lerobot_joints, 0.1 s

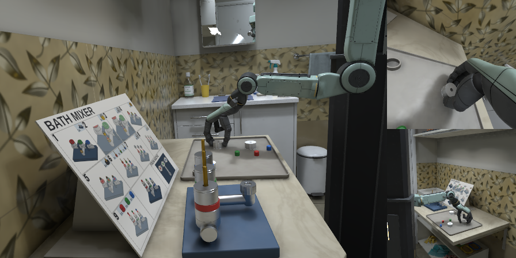R joints 69 -3 99 -12 -60 20, 238 -458 28, 0 0 -100, 7 -100 0, 36, tips 19 28 148, 31 83 150, 8 85 150, -13 49 72. Torso joints 753. Base. Camera 1104 140 337, -75 -62 -23, -63 78 -7
{"j1.pos": 68.9, "j2.pos": -3.0, "j3.pos": 98.9, "j4.pos": -11.7, "j5.pos": -60.4, "j6.pos": 19.7, "grip.pos": 32, "thumb_x.pos": 19.2, "thumb_y.pos": 28.5, "thumb_z.pos": 148.3, "index_x.pos": 31.3, "index_y.pos": 83.3, "index_z.pos": 149.8, "middle_x.pos": 8.3, "middle_y.pos": 84.6, "middle_z.pos": 149.6, "ring_x.pos": -13.4, "ring_y.pos": 49.3, "ring_z.pos": 71.6, "t1.pos": 753.2, "forward.pos": 0.0, "left.pos": 0.0, "turn_left.pos": 0.0}

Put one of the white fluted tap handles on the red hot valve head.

{"j1.pos": 67.3, "j2.pos": -3.3, "j3.pos": 101.6, "j4.pos": -12.4, "j5.pos": -63.1, "j6.pos": 20.9, "grip.pos": 19, "thumb_x.pos": 20.2, "thumb_y.pos": 36.2, "thumb_z.pos": 146.8, "index_x.pos": 30.6, "index_y.pos": 79.1, "index_z.pos": 148.9, "middle_x.pos": 8.2, "middle_y.pos": 80.7, "middle_z.pos": 148.5, "ring_x.pos": -13.4, "ring_y.pos": 50.0, "ring_z.pos": 69.1, "t1.pos": 753.3, "forward.pos": -0.1, "left.pos": 0.0, "turn_left.pos": 0.0}
